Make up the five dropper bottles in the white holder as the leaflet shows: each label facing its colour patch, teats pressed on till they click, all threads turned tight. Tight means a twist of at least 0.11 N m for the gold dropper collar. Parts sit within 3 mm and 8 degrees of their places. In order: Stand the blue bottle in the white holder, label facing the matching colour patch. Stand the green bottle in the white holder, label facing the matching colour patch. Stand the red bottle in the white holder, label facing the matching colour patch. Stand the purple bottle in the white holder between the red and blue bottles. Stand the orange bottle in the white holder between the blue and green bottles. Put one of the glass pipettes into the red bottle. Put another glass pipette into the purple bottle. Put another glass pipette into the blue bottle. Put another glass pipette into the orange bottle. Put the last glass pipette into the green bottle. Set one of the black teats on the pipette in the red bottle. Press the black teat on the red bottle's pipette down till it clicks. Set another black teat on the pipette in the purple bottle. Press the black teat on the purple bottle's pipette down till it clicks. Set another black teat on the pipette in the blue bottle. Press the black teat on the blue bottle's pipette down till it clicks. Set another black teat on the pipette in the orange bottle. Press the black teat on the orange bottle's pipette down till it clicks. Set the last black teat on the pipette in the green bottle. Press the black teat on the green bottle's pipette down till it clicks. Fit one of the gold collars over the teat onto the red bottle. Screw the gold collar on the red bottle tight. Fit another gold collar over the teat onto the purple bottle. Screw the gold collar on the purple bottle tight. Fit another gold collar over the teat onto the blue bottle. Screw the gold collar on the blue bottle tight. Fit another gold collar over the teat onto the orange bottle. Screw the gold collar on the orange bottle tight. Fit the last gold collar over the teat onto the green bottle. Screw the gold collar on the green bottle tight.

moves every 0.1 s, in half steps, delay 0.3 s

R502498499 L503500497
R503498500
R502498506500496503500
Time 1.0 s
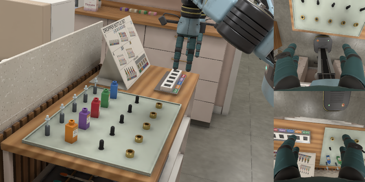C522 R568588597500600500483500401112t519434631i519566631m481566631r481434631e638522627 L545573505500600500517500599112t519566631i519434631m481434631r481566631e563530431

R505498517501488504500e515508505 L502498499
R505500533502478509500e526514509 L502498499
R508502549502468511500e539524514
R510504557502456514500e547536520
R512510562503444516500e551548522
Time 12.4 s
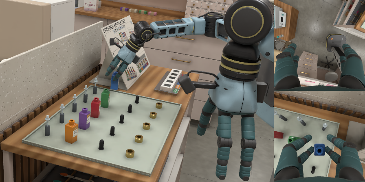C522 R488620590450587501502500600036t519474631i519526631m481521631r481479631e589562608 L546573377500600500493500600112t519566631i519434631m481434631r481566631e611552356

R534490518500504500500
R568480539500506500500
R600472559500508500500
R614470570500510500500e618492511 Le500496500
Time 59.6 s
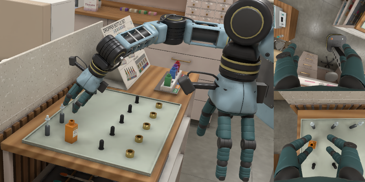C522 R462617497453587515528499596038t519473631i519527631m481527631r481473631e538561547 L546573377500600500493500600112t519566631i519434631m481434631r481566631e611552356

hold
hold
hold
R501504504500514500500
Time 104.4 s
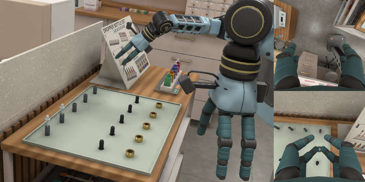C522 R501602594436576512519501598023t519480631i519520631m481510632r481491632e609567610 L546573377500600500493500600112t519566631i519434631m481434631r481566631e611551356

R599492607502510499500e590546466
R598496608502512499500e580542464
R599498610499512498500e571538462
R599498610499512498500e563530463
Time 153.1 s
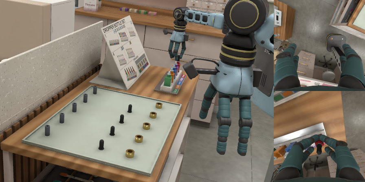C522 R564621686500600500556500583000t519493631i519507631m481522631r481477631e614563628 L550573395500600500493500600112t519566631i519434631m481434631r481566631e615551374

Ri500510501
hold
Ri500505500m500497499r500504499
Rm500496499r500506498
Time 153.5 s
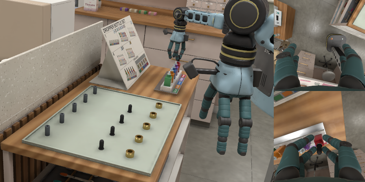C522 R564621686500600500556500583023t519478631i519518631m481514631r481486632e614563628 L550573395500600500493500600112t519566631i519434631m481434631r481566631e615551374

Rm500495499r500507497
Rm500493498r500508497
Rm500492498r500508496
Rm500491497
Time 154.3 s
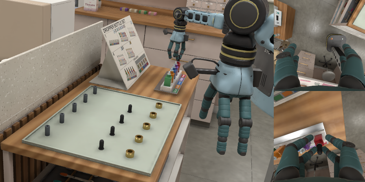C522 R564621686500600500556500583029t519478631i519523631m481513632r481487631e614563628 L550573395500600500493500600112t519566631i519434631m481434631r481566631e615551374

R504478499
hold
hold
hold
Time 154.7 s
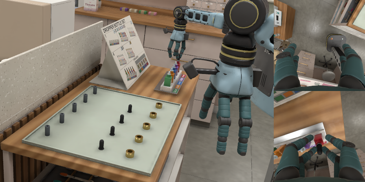C522 R564619686500600500556500583029t519478631i519523631m481513632r481487631e614563628 L550573395500600500493500600112t519566631i519434631m481434631r481566631e615551374

R502498499
hold
R502504499
R503514500
R504518499
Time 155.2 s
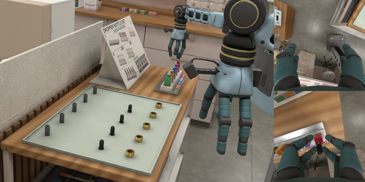C522 R564618686500600500556500583029t519478631i519523631m481513632r481487631e614563628 L550573395500600500493500600112t519566631i519434631m481434631r481566631e615551374

R504514499
hold
hold
hold
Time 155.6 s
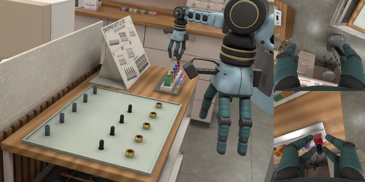C522 R564621686500600500556500583029t519478631i519523631m481513632r481487631e614563628 L550573395500600500493500600112t519566631i519434631m481434631r481566631e615551374

Rm500510500r500491500
Rm500510499r500490499
Rm500509498
Rm500508499r500492500
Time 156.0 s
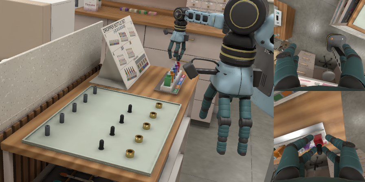C522 R564621686500600500556500583029t519478631i519523631m481514632r481486631e614563628 L550573395500600500493500600112t519566631i519434631m481434631r481566631e615551374

Rm500503500r500497501
Rm500501501r500499501
Rm500499501r500501501
hold
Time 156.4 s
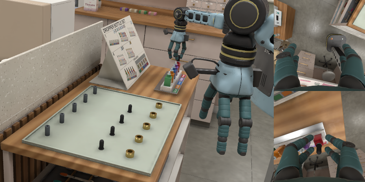C522 R564621686500600500556500583029t519478631i519523631m481524631r481477631e614563628 L550573395500600500493500600112t519566631i519434631m481434631r481566631e615551374

Rm500499500
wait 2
R498462491
R492430478
R475428442503494503500e531508496
R461452407504488507500
R450476379505484509500
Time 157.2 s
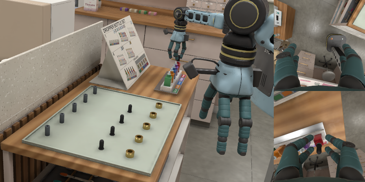C522 R564619685500600500556500583029t519478631i519523631m481523631r481477631e615563628 L550573396500600500493500600112t519566631i519434631m481434631r481566631e615551374

R444490366504484510500
R441494360502484511500
R440496359502484511500e520508496
R440498359501484510500e504506499
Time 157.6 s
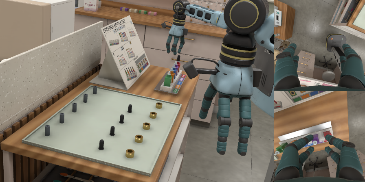C522 R557611671497600503551499586029t519478631i519523631m481523631r481477631e623565627 L550573395500600500493500600112t519566631i519434631m481434631r481566631e615551374

R441498360501484510500e493506501
R441498360501484510500e484502503
R441500360501484510500
R440500359502484511500
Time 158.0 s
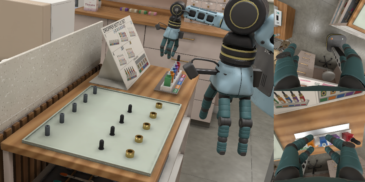C522 R547611649491599505543499590029t519478631i519523631m481523631r481477631e625565627 L550573395500600500493500600112t519566631i519434631m481434631r481566631e615551374

R440500359502482511500
R440500359502482511500
R441502360502482511500
R441508360501482513500
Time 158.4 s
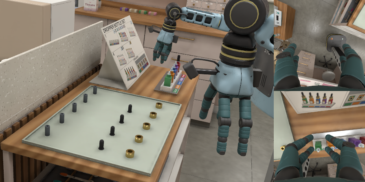C522 R536611627485599506535499594029t519478631i519523631m481523631r481477631e620564628 L550573395500600500493500600112t519566631i519434631m481434631r481566631e615551374

R442516362499484511500
R442524362499484511500
R444532363499484511500
R444538363499484511500
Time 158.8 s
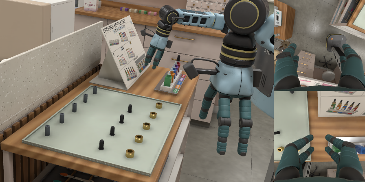C522 R527611608480598507527499596029t519478631i519523631m481523631r481477631e611562628 L550573395500600500493500600112t519566631i519434631m481434631r481566631e615551374

R445542365499484511500e387486468 Le500502500
R445542365499484511500
R446544369499484511500
R454558386501486510500
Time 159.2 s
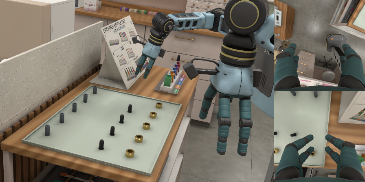C522 R516616584473596506518499598029t519478631i519523631m481523631r481477631e591560625 L550573395500600500493500600112t519566631i519434631m481434631r481566631e615551374

R465568408499488508500
R478556442
R492532470
hold
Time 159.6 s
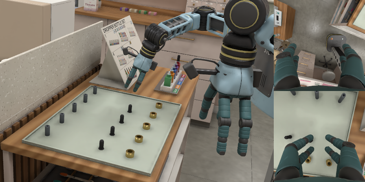C522 R507624564468595504510499599029t519478631i519523631m481523631r481477631e574559617 L550573395500600500493500600112t519566631i519434631m481434631r481566631e615552374

hold
hold
hold
hold
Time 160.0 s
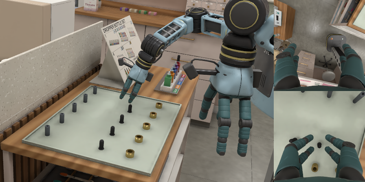C522 R505630559466594503508500600029t519478631i519523631m481523631r481477631e571560615 L550573395500600500493500600112t519566631i519434631m481434631r481566631e615552374

R501500502
R500500503
hold
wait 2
R501520502
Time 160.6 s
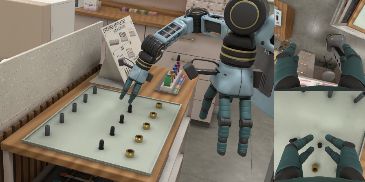C522 R505630559466594503508500600029t519478631i519523631m481523631r481477631e571561615 L550573395500600500493500600112t519566631i519434631m481434631r481566631e615552374

R501540502
R504554502
R504556502
R504540502
hold
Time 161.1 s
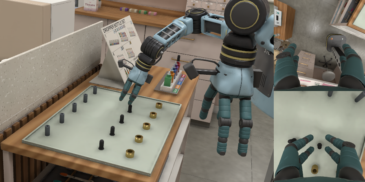C522 R505634559466594503508500600029t519478631i519523631m481523631r481477631e570562615 L550573395500600500493500600112t519566631i519434631m481434631r481566631e615552374

hold
R503502500
hold
hold
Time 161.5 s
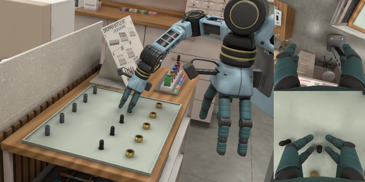C522 R505640559466594503508500600029t519478631i519523631m481523631r481477631e569564614 L550573395500600500493500600112t519566631i519434631m481434631r481566631e615552374

Rm500497501r500503501
hold
Rm500497501r500503501
Rm500497501r500503501
Rm500496501r500504501
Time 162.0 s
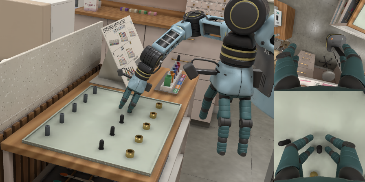C522 R505640559466594503508500600029t519478631i519523631m481521632r481479632e569564614 L550573395500600500493500600112t519566631i519434631m481434631r481566631e615552374

Rm500496500r500504500
Rm500495500r500505500
Rm500494499r500506499
Rm500494499r500506499
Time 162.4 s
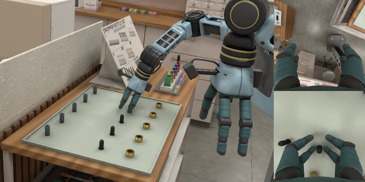C522 R505640559466594503508500600029t519478631i519523631m481518633r481482633e569564614 L550573395500600500493500600112t519566631i519434631m481434631r481566631e615552374

Rm500494499r500506499
Rm500494498r500507498
hold
Rm500494498
hold
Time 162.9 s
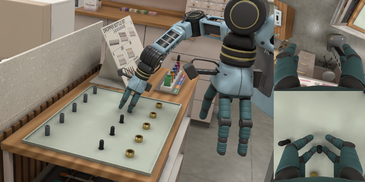C522 R505640559466594503508500600029t519478631i519523631m481514632r481487633e569564614 L550573395500600500493500600112t519566631i519434631m481434631r481566631e615552374

R501484502
R501456502
R501446502
R503458500
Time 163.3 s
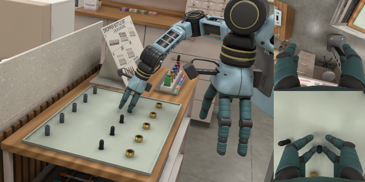C522 R505640559466594503508500600029t519478631i519523631m481513632r481487633e569564614 L550573395500600500493500600112t519566631i519434631m481434631r481566631e615552374

R503478500
hold
hold
hold
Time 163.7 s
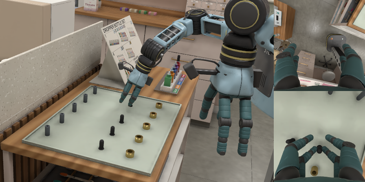C522 R505633559466594503508500600029t519478631i519523631m481513632r481487633e571562615 L550573395500600500493500600112t519566631i519434631m481434631r481566631e615552374

R516482534500504500500
R532464567500508500500
R549448598500510500500
R558440614500514500500
